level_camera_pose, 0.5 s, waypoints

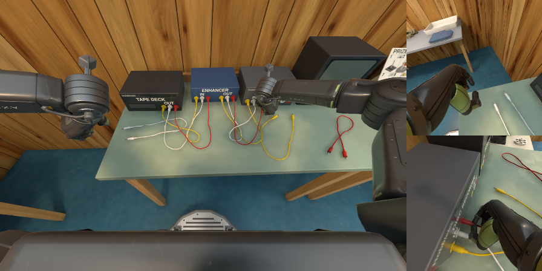R 283 487 532, -21 84 51, 97 26 -3, 0, tips 17 37 106, 19 53 108, 7 45 63, -10 43 56, -22 42 51. L -338 348 291, -7 92 39, 98 0 19, 7, tips 17 -31 106, 18 -63 108, 6 -44 74, -10 -40 66, -22 -39 60. Base. Head 0 54. Camera 1327, 0 81 59, 100 0 0
R571622383479584551597526497000t500500500i500500500m500500500r500500500l500500500 L415587323493592539598500519007t500500500i500500500m500500500r500500500l500500500 B500500500 E500500

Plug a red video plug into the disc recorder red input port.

R570622385479584550597526497000t501509495i501492495 L416587323494592540598499518008t500499500i500500499 E499500
